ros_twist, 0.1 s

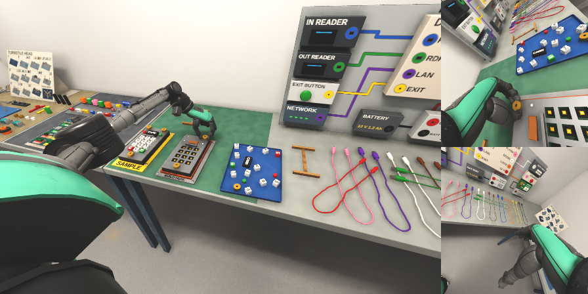R 290 -398 362, -1 1 -100, 94 -34 -1, 96, tips 15 -12 123, 21 106 124, 4 106 125, -13 107 122, -28 104 102. L 574 446 53, -1 0 -100, -67 74 1, 18, tips 14 -30 125, 24 -62 125, 7 -65 126, -10 -43 56, -22 -42 51. Base. Camera 97 47 505, 64 43 -64, 54 -84 -3

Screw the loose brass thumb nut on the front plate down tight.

right_twist: {linear: {x: 0.000, y: 0.000, z: 0.000}, angular: {x: 0.00, y: 0.00, z: 0.00}}
right_gripper: {position: 0.096}
right_thumb: {thumb_x: 0.000, thumb_y: 0.000, thumb_z: 0.000}
right_index: {index_x: 0.000, index_y: 0.000, index_z: 0.000}
right_middle: {middle_x: 0.000, middle_y: 0.000, middle_z: 0.000}
right_ring: {ring_x: 0.000, ring_y: 0.000, ring_z: 0.000}
right_little: {little_x: 0.000, little_y: 0.000, little_z: 0.000}
left_twist: {linear: {x: -0.004, y: -0.006, z: 0.006}, angular: {x: 0.05, y: 0.04, z: 1.48}}
left_gripper: {position: 0.021}
left_thumb: {thumb_x: 0.000, thumb_y: 0.000, thumb_z: 0.000}
left_index: {index_x: 0.000, index_y: -0.010, index_z: 0.010}
left_middle: {middle_x: 0.000, middle_y: -0.010, middle_z: 0.010}
left_ring: {ring_x: 0.000, ring_y: 0.000, ring_z: 0.000}
left_little: {little_x: 0.000, little_y: 0.000, little_z: 0.000}
cmd_vel: {linear: {x: 0.000, y: 0.000}, angular: {z: 0.00}}
